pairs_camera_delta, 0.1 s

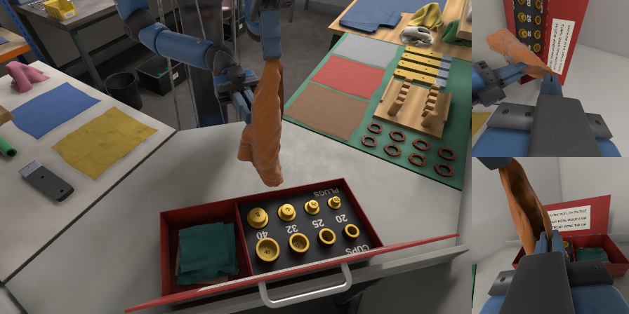R 34 -90 528, 34 74 -58, -94 27 -21, 12. L 63 -184 440, 11 99 8, 8 7 -99, 2. Base. Camera 625, -2 -64 -77

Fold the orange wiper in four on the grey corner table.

R: position x=-1 y=+4 z=+5 | L: position x=+0 y=+0 z=+0 rotation rx=-0.1 ry=+0.0 rz=+0.0 grip=-2 | base forward=+0 left=+0 turn_left=+0.0
